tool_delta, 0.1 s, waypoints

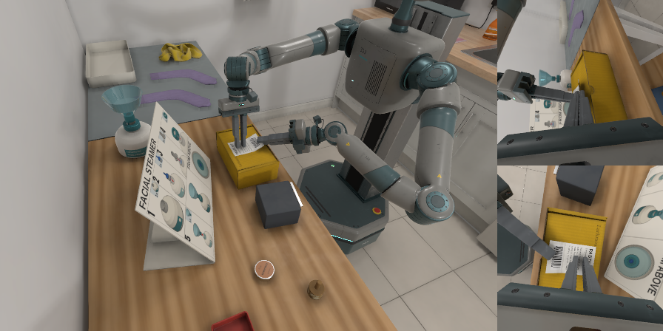R -8 642 777, 5 98 -20, -92 -3 -38, 12. L 66 640 794, -91 33 23, 37 91 15, 0. Base. Camera 742, 2 69 72, 100 -3 0

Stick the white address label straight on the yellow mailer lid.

R498499508501500500501 L500499500499501500509 B500500500
